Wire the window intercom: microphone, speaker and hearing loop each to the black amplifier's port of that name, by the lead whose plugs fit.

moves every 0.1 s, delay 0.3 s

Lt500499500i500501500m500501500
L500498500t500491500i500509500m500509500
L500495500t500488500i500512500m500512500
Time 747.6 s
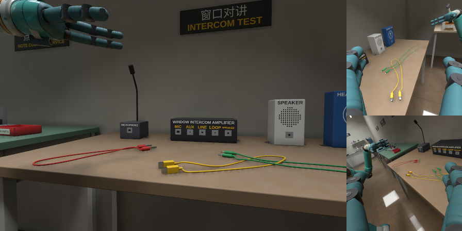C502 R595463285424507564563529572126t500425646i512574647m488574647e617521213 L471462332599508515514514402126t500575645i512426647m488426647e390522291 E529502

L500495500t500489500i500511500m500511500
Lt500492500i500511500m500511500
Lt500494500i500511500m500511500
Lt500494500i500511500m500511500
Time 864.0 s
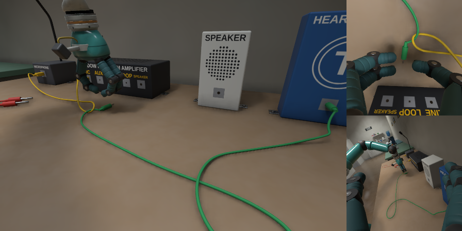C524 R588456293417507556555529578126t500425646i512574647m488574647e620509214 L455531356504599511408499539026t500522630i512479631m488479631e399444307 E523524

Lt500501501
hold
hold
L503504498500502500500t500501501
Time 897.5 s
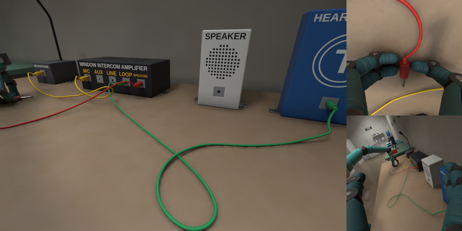C524 R588455293417507556555529578126t500425646i512574647m488574647e620508214 L380542371511599505457500590018t500519629i512484629m488483630e388454301 E523524

Lt500502501i500503502m500499500
Lt500497498i500501500m500503498
L500501500t500488493i500507497m500511494
L499497500t500480486i500513492m500518489
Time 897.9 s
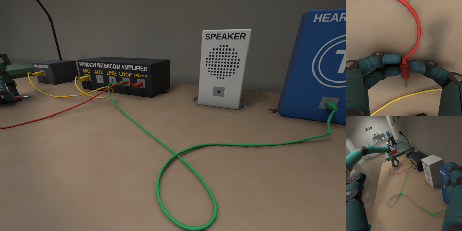C524 R588455293417507556555529578126t500425646i512574647m488574647e620508214 L380542371511599505456500590011t500516629i512488629m488488631e388454301 E523524

L499491500t500479485i500517490m500520488
L500484500t500480486i500516491
L501482500t500481487i500515492m500519489
L500488500t500482488i500514492m500518490
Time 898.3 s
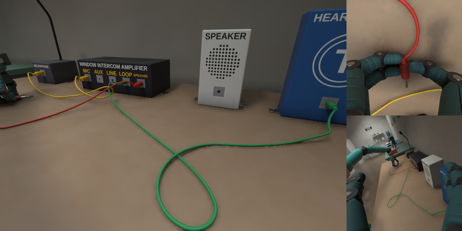C524 R588455293417507556555529578126t500425646i512574647m488574647e620508214 L380542370511599505457500590007t500513627i512490628m488489630e387454301 E523524

Lt500483489i500513493m500517491
Lt500484491i500512494m500516492
Lt500486491i500511494m500515492
L502499500t500484490i500513493m500516491
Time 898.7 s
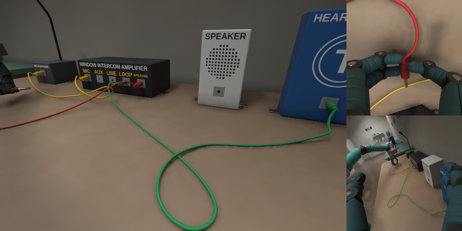C524 R588455293417507556555529578126t500425646i512574647m488574647e620508214 L380535371511599505457500590006t500513628i512490629m488489630e386452299 E523524

L510493498501499499500t500479484i500517489m500521486
L520487495503498497500t500478484i500518489
L530485490506497492500m500522486
L537486487508495488500
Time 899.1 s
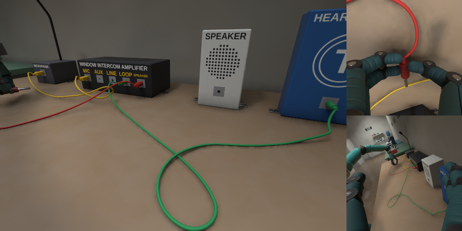C524 R588455293417507556555529578126t500425646i512574647m488574647e620508214 L380535370511599505457500590006t500513628i512490629m488489631e386451299 E523524

L541488486509494487500
L544491485508494486500
L546493484507494485500m500521487
L547495484506494486500
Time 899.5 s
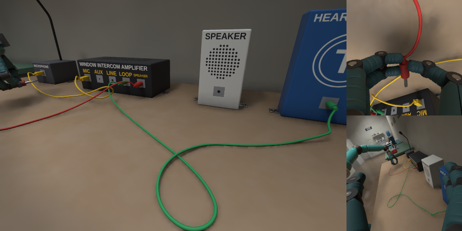C524 R588455293417507556555529578126t500425646i512574647m488574647e620508214 L392530367521597514452498588006t500512628i512491629m488489631e380447289 E523524

L547497484505494487500
L548498484503495487500t500481487i500515491m500519488
L548499485501496489500t500483488i500514492m500518489
L548499485499496490500t500484489i500513492m500517490
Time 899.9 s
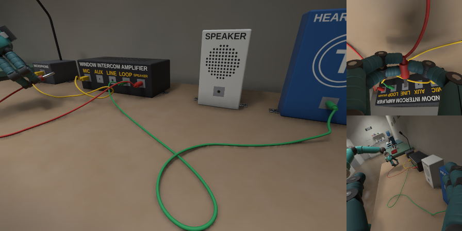C524 R588455293417507556555529578126t500425646i512574647m488574647e620508214 L412526361538589527444499583006t500512628i512491630m488489631e374444279 E523524

L549500485497496491500
L549500486495496493500
L549501486494496494500
L549501487493496494500
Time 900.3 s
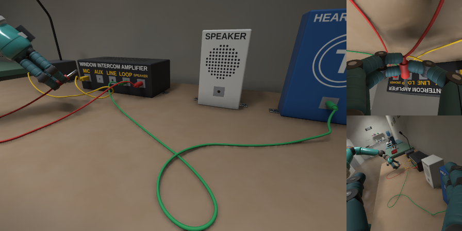C524 R588455293417507556555529578126t500425646i512574647m488574647e620508214 L434526354550581532438507578006t500513629i512490630m488489631e373444277 E523524

L549502487492497495500
L549502487491497495500e518502527
L550502488490497496500e522500530
L550501489490497496500e526500531
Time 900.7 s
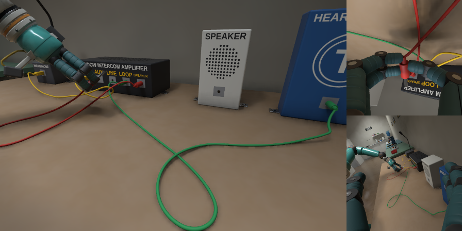C524 R588455293417507556555529578126t500425646i512574647m488574647e620508214 L455526348556578529435519573006t500513629i512490630m488489631e377445284 E523524

L549505488489497497500e530502532
L550503489488498498500e532504532
L550504491486498499500e537505532
L550505492485498500500
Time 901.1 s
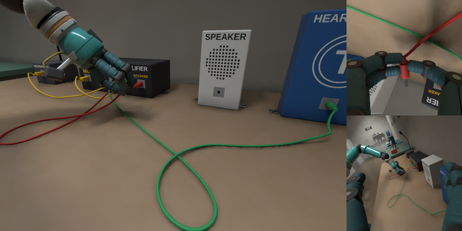C524 R588456293417507556555529578126t500425646i512574647m488574647e620509214 L474527343559578521434531568006t500513629i512490630m488489631e386446297 E523524

L550505493484499501500t500482488i500514492m500518489
L550505496484499501500
L547507500486499502500
L542507503489500502500
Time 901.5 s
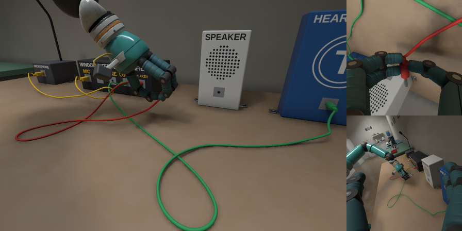C524 R588456293417507556555529578126t500425646i512574647m488574647e620509214 L496529339560579508432545558006t500513629i512490630m488489631e402448311 E523524

L532506506493500501500e534510512
L521506508e524506507
L510503506e511503503
L503501502e503501501
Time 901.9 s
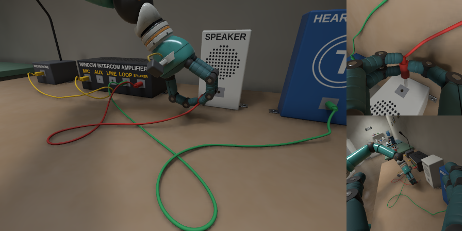C524 R588456293417507556555529578126t500425646i512574647m488574647e620508214 L519532338558581490430555546006t500513629i512490630m488489631e420455320 E523524

hold
hold
hold
hold
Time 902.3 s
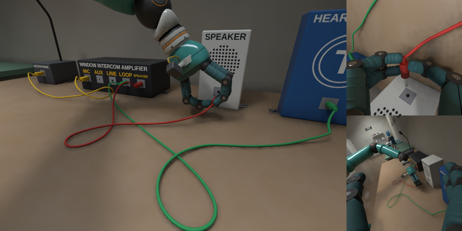C524 R588456293417507556555529578126t500425646i512574647m488574647e620508214 L525533340558581488430556544006t500513629i512490630m488489631e427456322 E523524

L501499505
L503499510499500501500
L503499512
L503499511499499500500
L503499509
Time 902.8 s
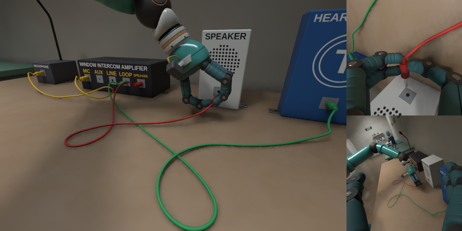C524 R588455293417507556555529578126t500425646i512574647m488574647e620508214 L525533340558581488430556544006t500513629i512490630m488489631e427456322 E523524

L503499507
L502499506
L502500505
L502500505
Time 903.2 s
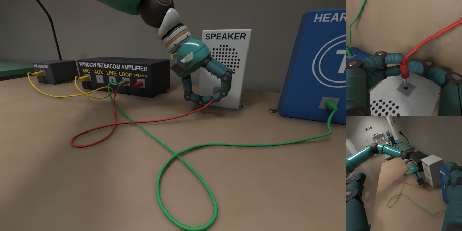C524 R588455293417507556555529578126t500425646i512574647m488574647e620508214 L526532345557581488429556543006t500513629i512490630m488489631e429458323 E523524

L502500505
hold
hold
Lt500480486i500516490m500520488
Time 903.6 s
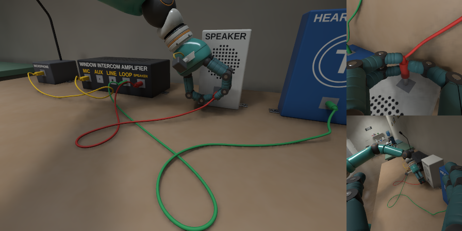C524 R588455293417507556555529578126t500425646i512574647m488574647e620508214 L527532347557581488429556543006t500513629i512490630m488489631e431459323 E523524

Lt500478484i500517489m500521486
Lt500478483i500518488m500522485
L501500504
L502500506t500478483
L503499508
L503499509500500500500
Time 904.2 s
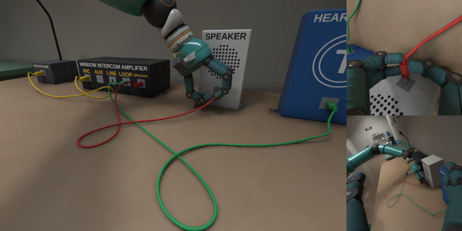C524 R588455293417507556555529578126t500425646i512574647m488574647e620508214 L527532348557581488429556543006t500512629i512490630m488489631e431460323 E523524

L503500506
hold
hold
hold
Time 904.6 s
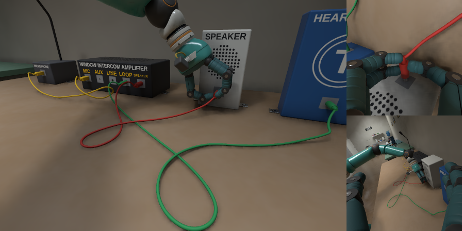C524 R588455293417507556555529578126t500425646i512574647m488574647e620508214 L528532350557581487429556543006t500512629i512491630m488489631e433461324 E523524

L502499507
L502498509
L503498511
L504498513
L505498514
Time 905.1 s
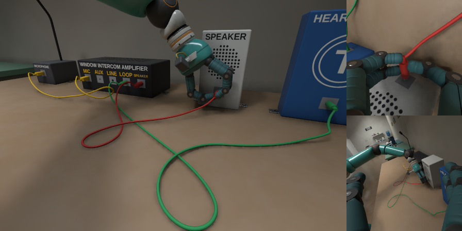C524 R588455293417507556555529578126t500425646i512574647m488574647e620508214 L528532350557581487429556543006t500512629i512490630m488489631e433461324 E523524

L504498513
L503498510
hold
hold
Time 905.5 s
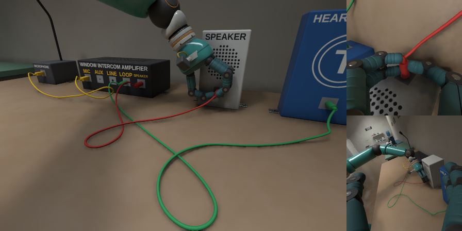C524 R588455293417507556555529578126t500425646i512574647m488574647e620508214 L529532353557581487429556543006t500512629i512490630m488489631e435462324 E523524

hold
L501499504
L501500500
L500500499
hold
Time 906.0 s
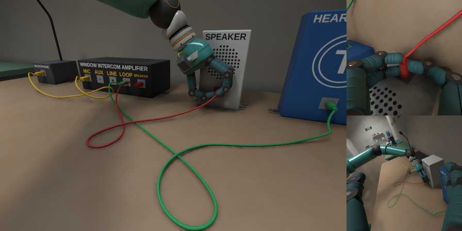C524 R588455293417507556555529578126t500425646i512574647m488574647e620508214 L529532353557581487429556543006t500512629i512490630m488489631e435462324 E523524

Lt500479484i500517489m500521486
Lt500482487i500515491m500519489
Lt500483489i500513492m500517490
L500500499
Lt500484489m500517490
L500500500t500491494i500505496m500509494e502496500
Lt500506499i500490500m500492498
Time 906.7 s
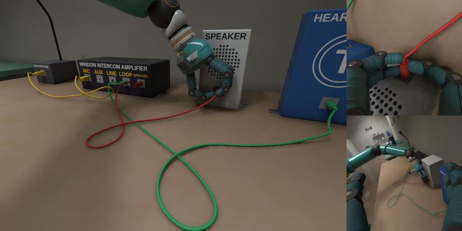C524 R588455293417507556555529578126t500425646i512574647m488574647e620508214 L529532352557581488429556543006t500513629i512490630m488489631e434462324 E523524

L500500501t500518502i500481501m500482499
Lt500520502i500479501m500480499
Lt500515502i500486500m500485500
L499499500t500506501i500494500m500494500
